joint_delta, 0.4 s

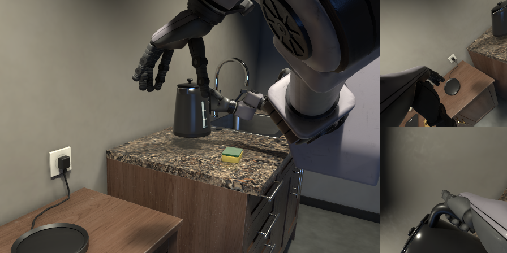R joints 22 51 85 139 -40 17, 611 -383 215, 24 94 24, 96 -27 9, 0, tips 55 100 78, 22 54 87, 5 47 79, -11 42 72, -29 49 72. L joints 45 118 136 -64 76 -139, 250 287 334, 0 0 -100, -100 0 0, 96, tips 15 12 123, 26 -105 124, 5 -106 125, -16 -106 122, -40 -102 103. Torso joints 725. Base. Camera -101 775 408, 53 -81 -24, -83 -56 5

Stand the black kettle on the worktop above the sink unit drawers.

R504500488516498496500t500500500i500500495m500501497r500501498l500500500 L498501501499497501500 B500500500
